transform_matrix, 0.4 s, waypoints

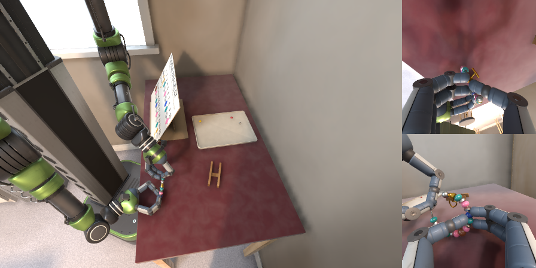R 407 -96 37, 85 52 -2, 52 -85 -8, 4, tips 0 -10 128, 12 10 130, -12 12 130. L 381 -36 58, 24 -24 -94, 97 2 24, 0, tips 0 8 129, 12 -8 131, -12 -5 130. Base. Camera 625 -303 732, -20 61 -77, 94 35 2
right matrix: 0.058 0.520 0.852 0.407 -0.063 -0.850 0.523 -0.096 0.996 -0.084 -0.017 0.037; gripper: 0.004; thumb: 0.000 -0.010 0.128; index: 0.012 0.010 0.130; middle: -0.012 0.012 0.130
left matrix: 0.044 0.970 0.240 0.381 0.970 0.016 -0.243 -0.036 -0.239 0.243 -0.940 0.058; gripper: 0.000; thumb: 0.000 0.008 0.129; index: 0.012 -0.008 0.131; middle: -0.012 -0.005 0.130
base: 0.000 0.000 0.000

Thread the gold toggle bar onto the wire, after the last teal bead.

right gripper: 0.000; thumb: 0.000 -0.007 0.127; index: 0.012 0.007 0.129; middle: -0.012 0.008 0.128
left matrix: 0.044 0.970 0.240 0.380 0.970 0.016 -0.243 -0.036 -0.239 0.244 -0.940 0.052; thumb: 0.000 0.006 0.128; index: 0.012 -0.006 0.130; middle: -0.012 -0.006 0.129
